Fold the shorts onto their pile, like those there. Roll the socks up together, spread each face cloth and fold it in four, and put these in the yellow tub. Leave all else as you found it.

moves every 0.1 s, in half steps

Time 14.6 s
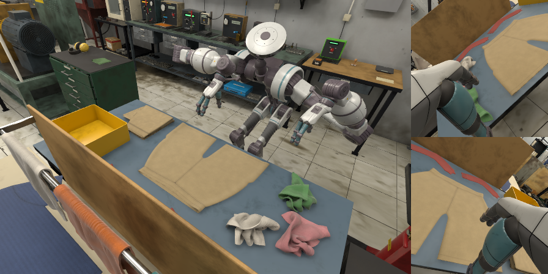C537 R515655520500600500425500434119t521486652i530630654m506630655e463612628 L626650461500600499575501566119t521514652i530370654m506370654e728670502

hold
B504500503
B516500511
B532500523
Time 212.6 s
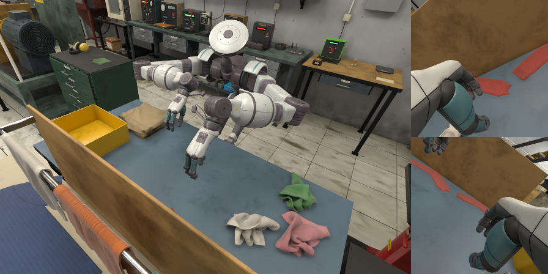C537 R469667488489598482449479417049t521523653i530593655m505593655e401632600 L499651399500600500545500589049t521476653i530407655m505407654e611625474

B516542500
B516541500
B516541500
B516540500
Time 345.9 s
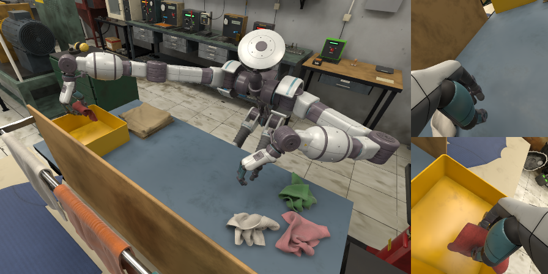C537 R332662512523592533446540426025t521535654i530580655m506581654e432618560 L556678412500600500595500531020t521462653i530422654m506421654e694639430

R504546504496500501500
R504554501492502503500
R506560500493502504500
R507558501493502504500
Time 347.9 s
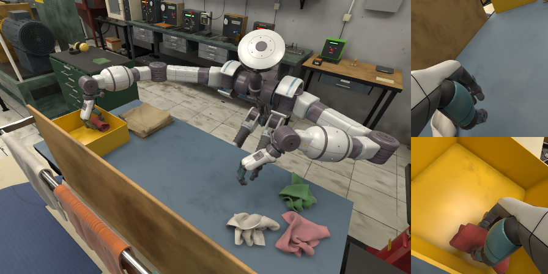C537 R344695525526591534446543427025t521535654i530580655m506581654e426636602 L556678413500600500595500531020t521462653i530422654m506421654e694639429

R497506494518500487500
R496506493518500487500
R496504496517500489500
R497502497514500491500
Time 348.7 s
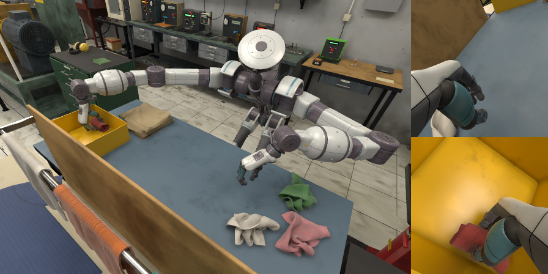C537 R343696525535581547451558435025t521535654i530580655m506581654e426635583 L556678413500600500595500531020t521462653i530422654m506421654e694639429

R501500499
hold
hold
R501500501
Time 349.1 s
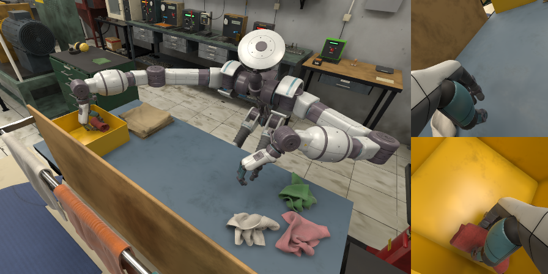C537 R344696524535581547451558435025t521535654i530580655m506581654e426635583 L556678413500600500595500531020t521462653i530422654m506421654e694639429

R503500503
R503500506
R504500507
R504500507
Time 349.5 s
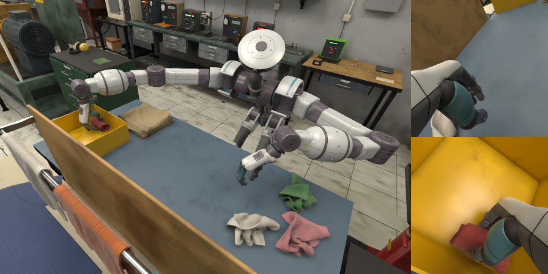C537 R344696525535581547451558435025t521535654i530580655m506581654e426635585 L556678413500600500595500531020t521462653i530422654m506421654e694639429

R503500506
R500498503493500504500t500500499i500501500m500500501
R499496499486500509500
R499496499483500511500t500496500i500505500m500504500
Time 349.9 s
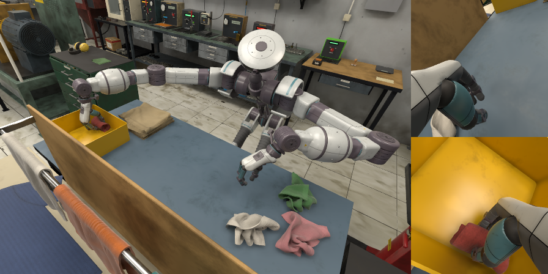C537 R345696526533583545450556433026t521535653i530580655m506582655e426636591 L556678412500600500595500531020t521462653i530422654m506421654e694639429

R499496499486500511500t500499500i499502500m500501499
R499496496489500509500t500496500i499504499m500504499
R499496496490500507500t500498500i500501500m500501500
R497498494492500506500t500495500i500504500m500504500
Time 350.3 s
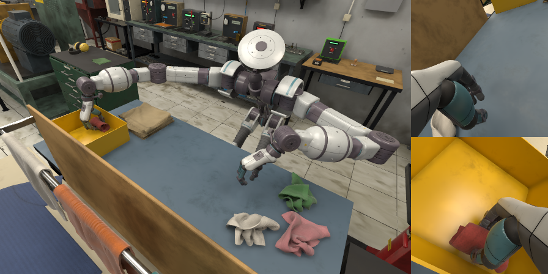C537 R344695524527589536447545428035t521531653i530585654m506586654e426636600 L556678413500600500595500531020t521462653i530422654m506421654e694639429

R496498499493500504500t500498500i500502500m500501500
R496496496493500504500t500496500i500505500m500504500
R497496497493500504500t500499500i500501500m500501500e503494520
R497496494493500504500t501496500i500504500m500504500
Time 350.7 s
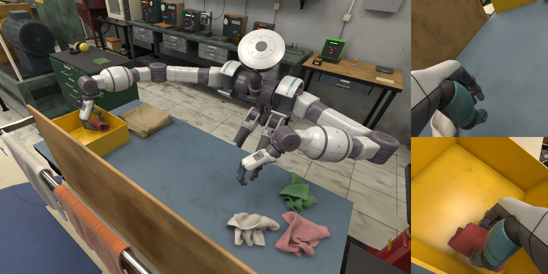C537 R343695524524592532445540426042t521527653i530589655m506589654e426636603 L556678413500600500595500531020t521462653i530422654m506421654e694639429

R497494497493500504500t501499500i500501500m500501500
R496492496493500504500t500496500i500504500m500504500
R496490496494500503500t500499500i500501500m500501500
R497490494494500503500t500496500i500504500m500504500
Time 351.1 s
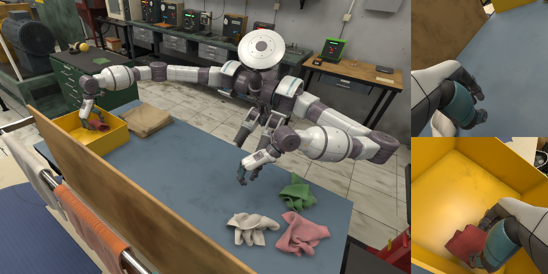C537 R342693523521594528444535425048t521524653i530592655m506592654e426636605 L556678413500600500595500531020t521462653i530422654m506421654e694639429

R497490494496500504500t500493500i500507500m500507500
R497484497496500504500t500491500i500509500m500509500
R499476499t500493500
R501466499494502503500
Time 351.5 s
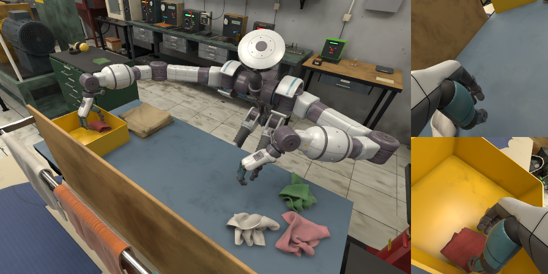C537 R342691522519595526444532424063t521517653i530600655m506600655e426635607 L556678413500600500595500531020t521462653i530422654m506421654e694639429

R501456496493500504500
R501448499492500506500
R500446497492500506500
R500450497492500506500
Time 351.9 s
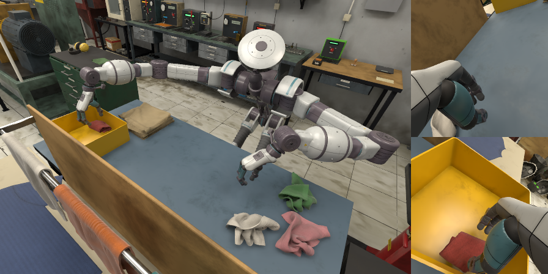C537 R342682521516596521443526423067t521514653i530602655m506602655e427633610 L556678413500600500595500531020t521462653i530422654m506421654e694639429

R501458496493500504500
R501470499496500504500e503486514
R501480499
R500488500
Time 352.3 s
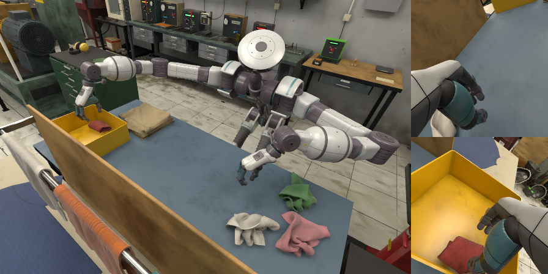C537 R342674520512598517442521421067t521514653i530602655m506602655e427631613 L556678413500600500595500531020t521462653i530422654m506421654e694640429

hold
hold
hold
R500488500497500500500
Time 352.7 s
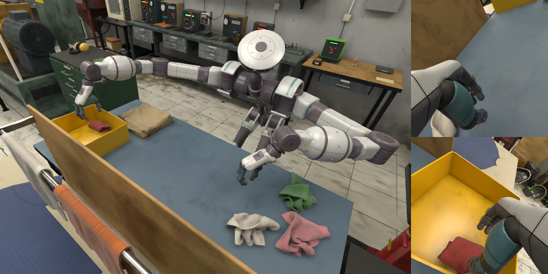C537 R342673520512598517442521421067t521514653i530602655m506602655e427631612 L556678413500600500595500531020t521462653i530422654m506421654e694640429

R501472499496500501500
R503454497494500503500
R507446496496500504500
R513442493496500504500
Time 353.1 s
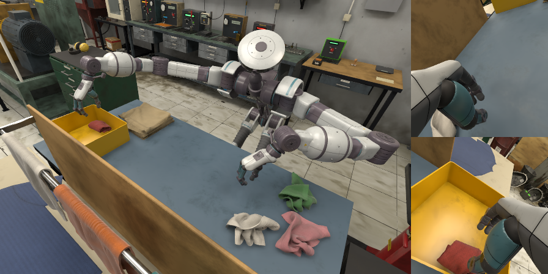C537 R342666520511598514441517421067t521514653i530602655m506602655e427629614 L556678413500600500595500531020t521462653i530422654m506421654e694640429

R515446490496500504500t500501500i500499500m500499500
R518462487494500503500
R522478483496498501500t500503500i500498500m500498500
R535486476497496503500i500499500m500499500e503492514
